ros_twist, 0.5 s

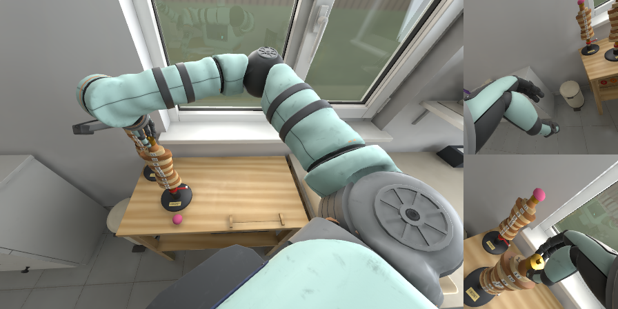R 500 -25 363, 0 0 -100, 94 -35 0, 26, tips 13 20 104, 18 60 105, 3 58 105. L 220 501 406, 0 -21 -98, -100 -1 0, 51, tips 12 -7 104, 18 -71 105, 3 -71 105. Base. Head -33 45. Camera 90 -41 682, 55 -38 -74, -54 -84 3

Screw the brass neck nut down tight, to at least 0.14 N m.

right_twist: {linear: {x: -0.002, y: -0.001, z: -0.001}, angular: {x: 0.01, y: 0.01, z: 1.96}}
right_gripper: {position: 0.032}
right_thumb: {thumb_x: 0.000, thumb_y: -0.007, thumb_z: 0.000}
right_index: {index_x: -0.001, index_y: 0.004, index_z: 0.000}
right_middle: {middle_x: 0.000, middle_y: 0.005, middle_z: 0.000}
left_twist: {linear: {x: 0.000, y: -0.001, z: 0.000}, angular: {x: 0.00, y: 0.00, z: 0.00}}
left_gripper: {position: 0.051}
left_thumb: {thumb_x: 0.000, thumb_y: 0.000, thumb_z: 0.000}
left_index: {index_x: 0.000, index_y: 0.000, index_z: 0.000}
left_middle: {middle_x: 0.000, middle_y: 0.000, middle_z: 0.000}
cmd_vel: {linear: {x: 0.000, y: 0.000}, angular: {z: 0.000}}
head: {pan: 0.00, tilt: 0.00}
